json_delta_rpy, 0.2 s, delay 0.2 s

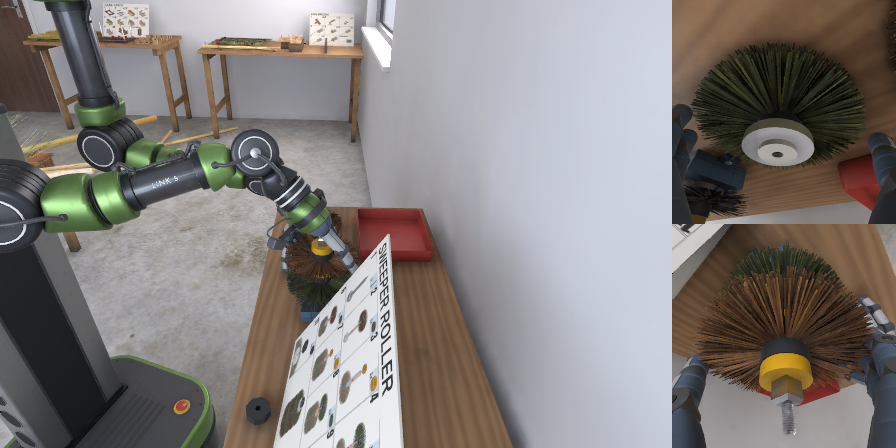R 592 167 148, 12 35 -93, -95 32 0, 126, tips 0 -76 145, 12 75 146, -12 75 146. L 519 316 21, 34 -15 -93, 41 91 0, 126, tips 0 84 140, 12 -84 141, -12 -83 141. Base. Camera 802 -397 601, -26 80 -54, 94 33 3

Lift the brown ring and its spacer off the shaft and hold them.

{"right": {"position": {"x": -0.9, "y": -4.2, "z": 30.1}, "rotation": {"roll": 0.0, "pitch": -0.1, "yaw": -1.5}, "grip": 0.94}, "left": {"position": {"x": 2.5, "y": -12.2, "z": 35.2}, "rotation": {"roll": 0.0, "pitch": -0.1, "yaw": 0.6}}}
